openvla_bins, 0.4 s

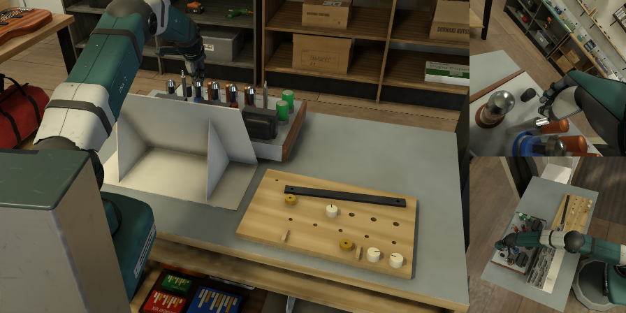R -117 -230 1426, 3 81 59, 19 -58 79, 5, tips 15 36 124, 24 56 125, 6 57 125. Base. Camera 767, -3 -81 -59

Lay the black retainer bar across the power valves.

126 88 99 128 128 128 14 128 128 128 128 128 128 128 128 128 128 128 128
